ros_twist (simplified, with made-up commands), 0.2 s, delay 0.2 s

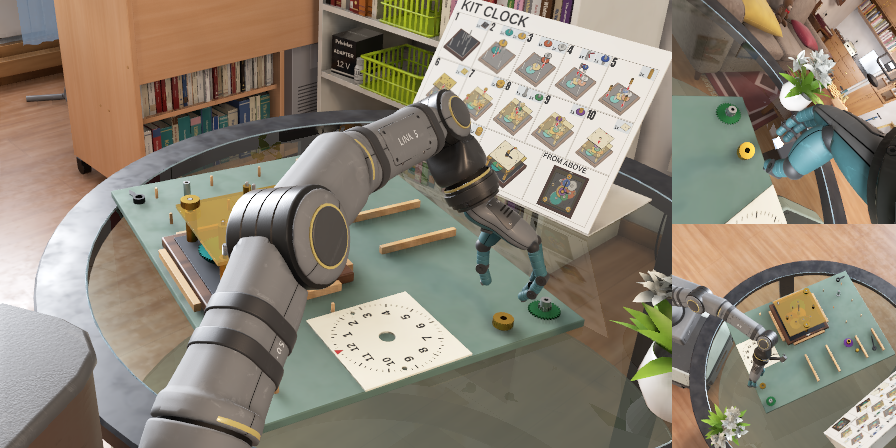R 589 -157 88, 0 0 -100, -19 -98 0, 37, tips 12 15 104, 20 64 106, 5 64 105. Base. Camera -297 -236 649, 83 28 -49, 34 -94 3

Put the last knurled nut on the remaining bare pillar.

twist: {linear: {x: 0.001, y: 0.000, z: -0.002}, angular: {x: -0.03, y: -0.03, z: 0.02}}
gripper: {position: 0.037}
thumb: {thumb_x: 0.000, thumb_y: 0.000, thumb_z: 0.000}
index: {index_x: 0.000, index_y: 0.000, index_z: 0.000}
middle: {middle_x: 0.000, middle_y: 0.000, middle_z: 0.000}
cmd_vel: {linear: {x: 0.000, y: 0.000}, angular: {z: 0.00}}
